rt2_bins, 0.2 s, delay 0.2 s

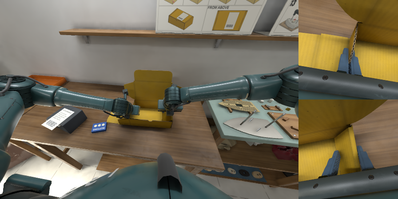R 496 -42 50, 46 -2 -89, 7 -100 6, 40. L 496 162 18, 61 -1 -79, -2 -100 0, 2. Base. Head 8 42. Camera 109 11 473, 74 10 -67, 14 -99 0

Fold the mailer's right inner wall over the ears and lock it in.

0 128 127 128 127 127 128 171 128 128 128 128 128 128 255 128 128 128 128 128
